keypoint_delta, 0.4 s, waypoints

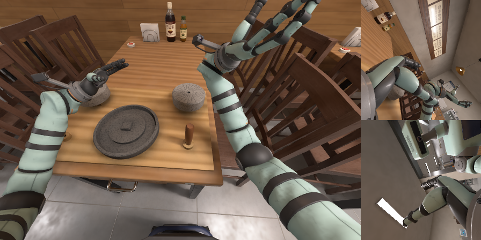R 144 27 247, 35 -94 -4, -1 4 -100, 81, tips 13 -10 103, 18 89 104, 3 90 105. L -190 187 331, 89 -40 -22, -26 -5 -96, 81, tips 13 10 103, 18 -89 104, 3 -90 105. Base. Head 0 31. Camera 441, 0 78 62, 100 0 0

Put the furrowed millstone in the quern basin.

R527501533385530575428461589t500500500i500500500m500500500 L555521528489464516503511504t500500500i500500500m500500500 B500500500
